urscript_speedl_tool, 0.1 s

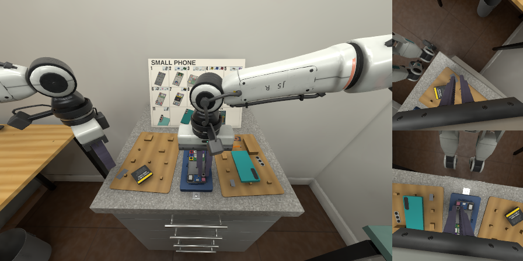R 23 377 253, 0 100 0, -100 0 2, 9. L -268 352 267, 0 100 0, -70 -1 71, 14. Base. Head 0 40. Camera 419, 0 64 77, 100 0 0

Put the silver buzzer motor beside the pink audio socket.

speedl(in_tool([-0.004, -0.003, 0.021, 0.00, 0.00, -0.05]), a=5) # right
rq_move(238) # right
speedl(in_tool([0.000, 0.000, 0.000, 0.00, 0.00, 0.00]), a=5) # left
rq_move(226) # left
set_base([0.000, 0.000, 0.00])
set_head([0.00, 0.00])
